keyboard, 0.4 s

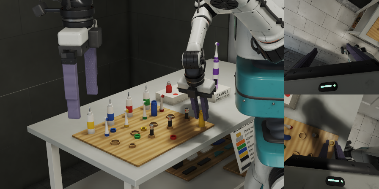R 207 717 1626, 18 94 29, 84 0 -54, 24. L -135 377 954, 0 100 0, 17 0 99, 128. Base. Camera 769, -1 36 93, 100 2 0

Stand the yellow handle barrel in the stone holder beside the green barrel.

R> a1 r12 w2 x23
